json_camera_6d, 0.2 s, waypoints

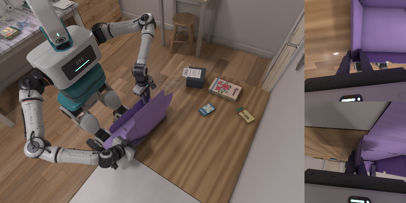R -56 200 1014, 58 -22 78, -76 -50 43, 5. L -34 -8 1131, 11 58 81, -56 71 -43, 28. Base. Camera 1728, -10 -58 -81
{"right": {"position": [-0.056, 0.200, 1.014], "rotation": [-0.293, 0.840, 0.457, -0.757, -0.496, 0.425], "gripper": 0.005}, "left": {"position": [-0.034, -0.008, 1.131], "rotation": [0.822, 0.407, -0.399, -0.560, 0.706, -0.433], "gripper": 0.028}, "base": [0.000, 0.000, 0.000]}

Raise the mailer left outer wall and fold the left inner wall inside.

{"right": {"position": [-0.058, 0.197, 1.029], "rotation": [-0.285, 0.853, 0.437, -0.799, -0.464, 0.383], "gripper": 0.000}, "left": {"position": [-0.026, 0.005, 1.133], "rotation": [0.776, 0.462, -0.429, -0.623, 0.666, -0.410], "gripper": 0.019}, "base": [0.000, 0.000, -0.001]}
